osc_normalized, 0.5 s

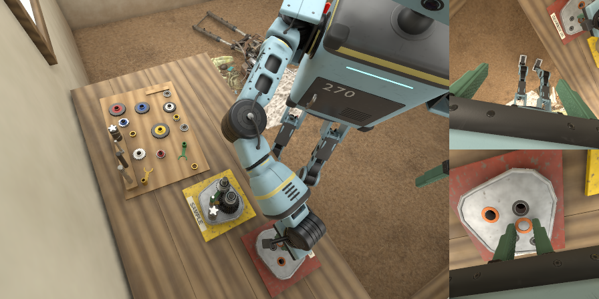R 538 -47 820, 0 0 -100, -67 -75 0, 27. L 394 177 1181, 0 0 -100, 0 -100 0, 110. Base. Camera 724 -252 1624, -47 -9 -88, -34 93 9

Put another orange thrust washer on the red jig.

[0.105, -0.095, -0.049, 0.000, 0.000, 0.000, 1.00, 0.000, 0.000, 0.000, 0.000, 0.000, 0.000, -1.00, 0.000, 0.000, 0.000]
